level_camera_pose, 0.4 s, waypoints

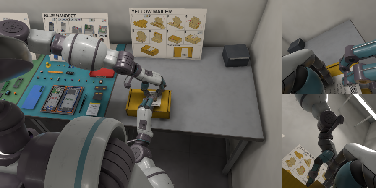R -41 885 609, 33 37 87, 4 -93 37, 24, tips 23 34 153, 30 78 154, 5 78 154. L -26 901 684, 0 100 0, -99 0 -14, 27, tips 24 -33 153, 30 -80 154, 6 -82 154. Base. Camera 986, -8 79 60, 99 10 0
R490721402533537587504407537024t500500500i500500500m500500500 L493725421500600500401500486027t500500500i500500500m500500500 B500500500

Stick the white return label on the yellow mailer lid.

R490719395533537587504407538010t497509497i500499500 L493727421500600500401500486028t498500500i500499500
